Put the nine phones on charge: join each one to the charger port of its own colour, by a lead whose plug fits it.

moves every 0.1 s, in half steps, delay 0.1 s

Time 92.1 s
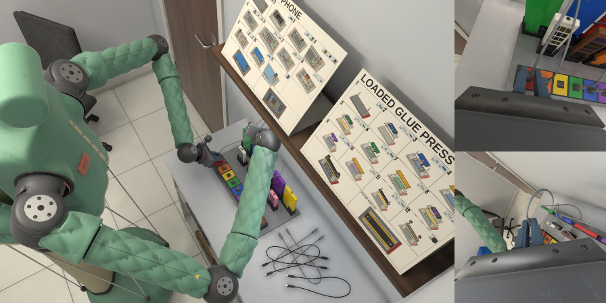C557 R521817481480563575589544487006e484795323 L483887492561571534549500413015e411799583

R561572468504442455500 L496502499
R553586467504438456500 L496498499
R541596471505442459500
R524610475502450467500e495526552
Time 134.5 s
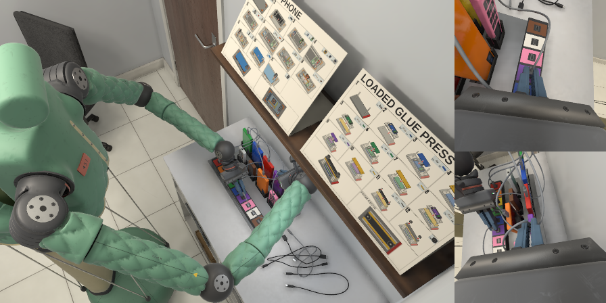C557 R547859455465571561587499550006e480805328 L509889444536571439414500450007e389844554

R499504497 L499504497
R499506497 L499504497
R498506499 L498506499
hold
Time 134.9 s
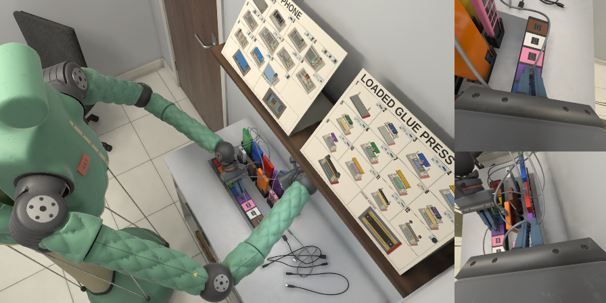C557 R547861455465571561587499550006e480806328 L509891444536570438414500449007e388844554

hold
hold
R496508499 L499512497501500503500
R496516500498500499500 L500520496503500503500
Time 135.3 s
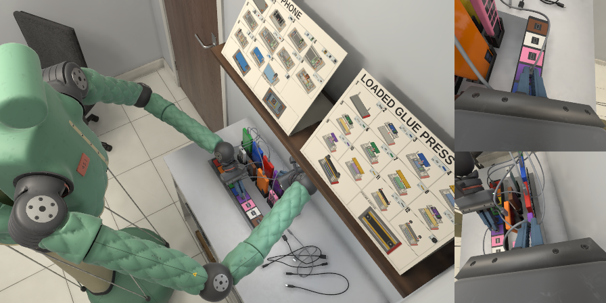C557 R547861455465571562587499550006e480806328 L509891444536570438414500449007e388844554

R495520502496500499500 L500524496506500502500
R495524502494500498500 L500524494507500503500
R495520502 L500524494
hold
